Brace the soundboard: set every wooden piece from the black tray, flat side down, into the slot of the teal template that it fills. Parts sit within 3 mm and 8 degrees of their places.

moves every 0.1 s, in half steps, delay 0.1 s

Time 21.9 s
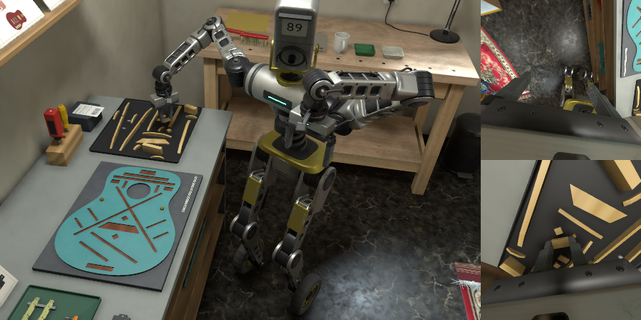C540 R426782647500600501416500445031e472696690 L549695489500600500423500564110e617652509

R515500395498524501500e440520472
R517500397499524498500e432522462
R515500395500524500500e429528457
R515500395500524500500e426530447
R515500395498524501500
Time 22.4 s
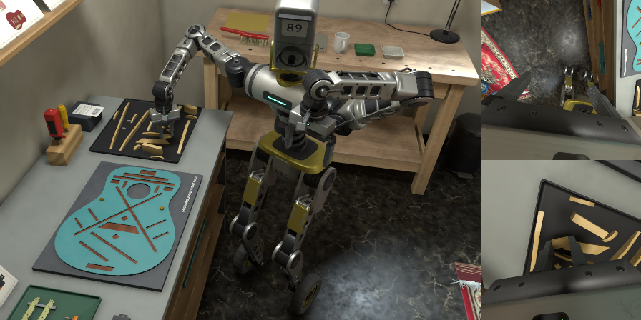C540 R431782618500600501406500465031e453703679 L549695489500600500423500564110e617652509

R516500397498524501500
R516502397500524500500
R515500395500524500500
R515500395498524501500
R515500395498524501500
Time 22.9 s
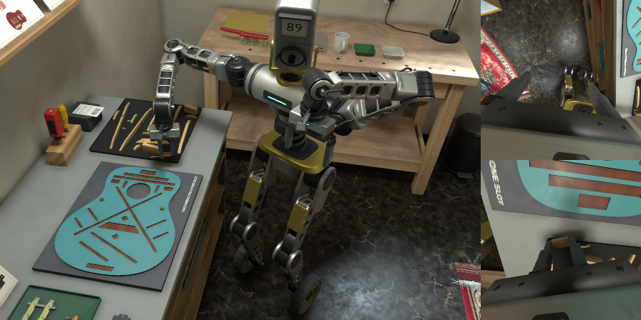C540 R435782589500600501401500487031e435709655 L549695489500600500423500564110e617652509

R516500397499524498500
R515510402503524497500
R516522408507522495500
R514534426507520495500
R511538446507516495500
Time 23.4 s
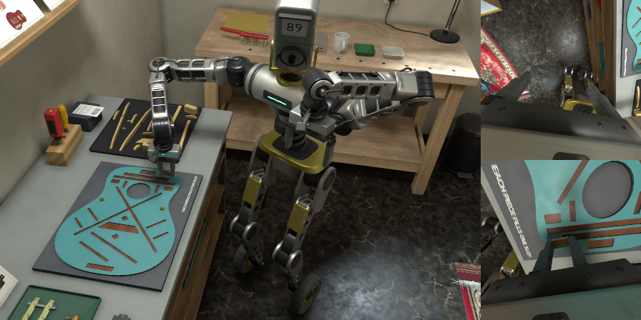C540 R439786562503600504400503509031e428716627 L549695489500600500423500564110e617652509

R506526472503510497500
hold
hold
hold
R498506501
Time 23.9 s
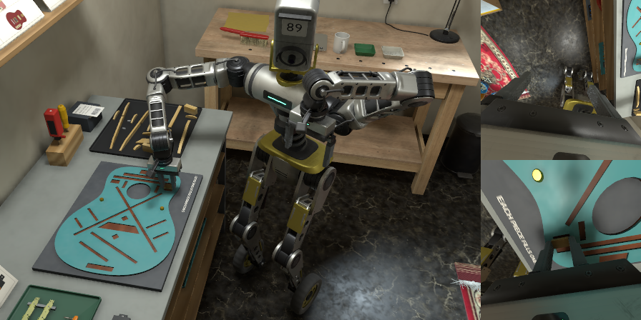C540 R440790556505600506401504516031e428718623 L549695489500600500423500564110e617652509

R498512501
R497510499
R494504496
R494500496501500502500
R497500497500500504500
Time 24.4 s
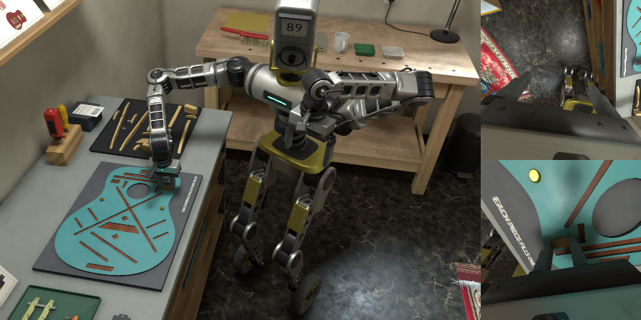C540 R439792556506600506401505516031e428718622 L549695489500600500423500564110e617652509

R497502499492500507500
R500504500487500510500
hold
hold
hold
